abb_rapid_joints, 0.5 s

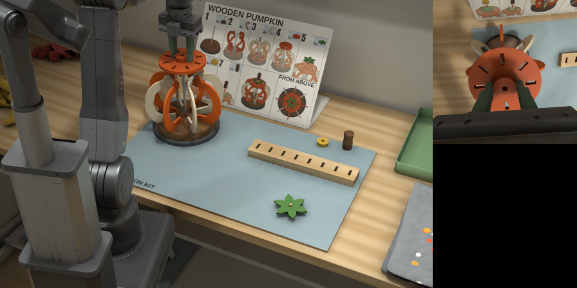R joints 1 25 78 0 77 15, 536 -72 253, 0 0 -100, -27 -96 0, 39. Torso joints 413. Camera -962 -487 1137, 77 17 -61, 20 -98 -2
MoveAbsJ [0.8,24.9,77.8,-0.1,77.2,15.1], vmax, fine, tool0;
g_MoveTo 39.0;
Set_torso [413.4];

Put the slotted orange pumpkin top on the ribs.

MoveAbsJ [0.8,25.5,79.2,-0.1,75.2,14.7], vmax, fine, tool0;
g_MoveTo 0.3;
